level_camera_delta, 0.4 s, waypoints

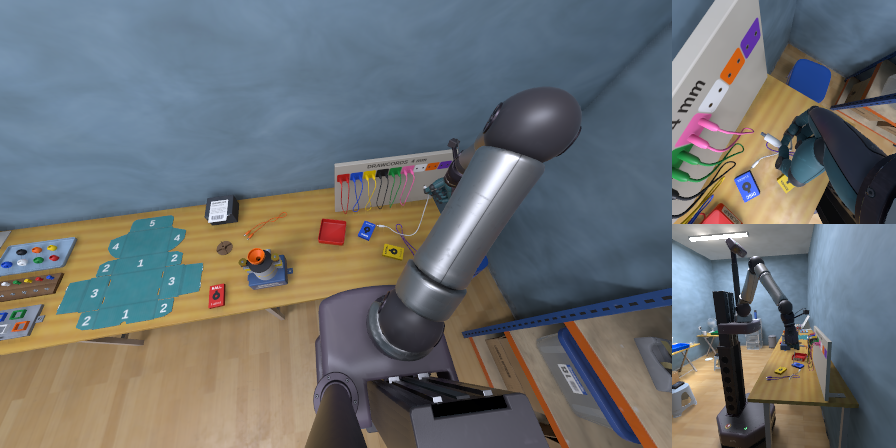R 344 676 537, -60 79 13, 80 58 18, 0, tips 18 39 107, 19 51 108, 7 45 62, -10 44 55, -22 42 50. Base. Camera 901, 0 86 51, 100 0 0

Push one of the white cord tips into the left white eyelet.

R492503571513493502500t503519487i504482487m500500500r500500500l500500500 B500500500
